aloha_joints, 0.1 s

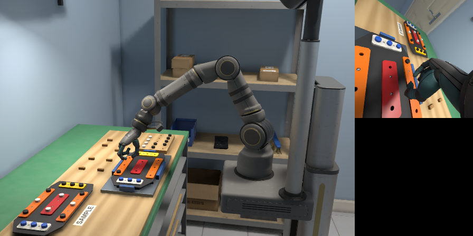R joints 23 22 29 105 28 31 -64, 523 96 66, 0 0 -100, 71 70 0, 9, tips 14 24 91, 15 55 92, 5 36 62. Torso joints 496. Base. Camera 155 1283 608, 15 -94 -30, -99 -16 1
[0.404, 0.389, 0.506, 1.826, 0.492, 0.533, -1.125, 0.11, 0.014, 0.024, 0.091, 0.015, 0.055, 0.092, 0.005, 0.036, 0.062, 0.496, 0.000, 0.000, 0.000]

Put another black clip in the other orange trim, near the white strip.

[0.586, 0.335, 0.535, 1.891, 0.579, 0.614, -1.311, 0.12, 0.014, 0.024, 0.091, 0.014, 0.054, 0.091, 0.005, 0.036, 0.063, 0.496, 0.000, 0.000, 0.000]
